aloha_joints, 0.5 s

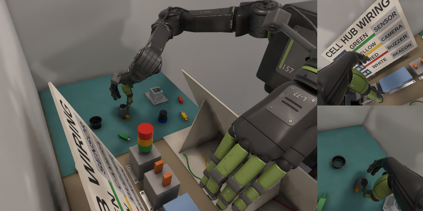R joints 71 52 -80 101 -134 106 -62, 497 -351 79, 0 0 -100, 28 -96 0, 46, tips 15 16 124, 24 77 125, 6 78 125, -10 40 66, -21 39 60. L joints 88 35 -55 104 61 -105 55, 518 149 323, 0 0 -100, -100 0 0, 96, tips 15 12 123, 21 -106 124, 4 -106 125, -13 -107 122, -28 -104 102. Torso joints 447. Base. Camera 729 247 588, -42 -65 -64, -86 50 6
[1.535, 0.612, -0.961, 1.809, 1.066, -1.839, 0.956, 1.00, 0.015, 0.012, 0.123, 0.021, -0.106, 0.124, 0.004, -0.106, 0.125, -0.013, -0.107, 0.122, -0.028, -0.104, 0.102, 1.247, 0.914, -1.393, 1.764, -2.345, 1.853, -1.085, 0.48, 0.015, 0.016, 0.124, 0.024, 0.077, 0.125, 0.006, 0.078, 0.125, -0.010, 0.040, 0.066, -0.021, 0.039, 0.060, 0.447, 0.000, 0.000, 0.000]

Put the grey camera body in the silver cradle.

[1.535, 0.612, -0.961, 1.809, 1.066, -1.839, 0.956, 1.00, 0.015, 0.012, 0.123, 0.021, -0.106, 0.124, 0.004, -0.106, 0.125, -0.013, -0.107, 0.122, -0.028, -0.104, 0.102, 1.205, 0.900, -1.413, 1.732, -2.372, 1.811, -1.057, 0.48, 0.015, 0.016, 0.124, 0.024, 0.078, 0.125, 0.006, 0.078, 0.125, -0.010, 0.040, 0.067, -0.021, 0.039, 0.060, 0.447, 0.000, 0.000, 0.000]
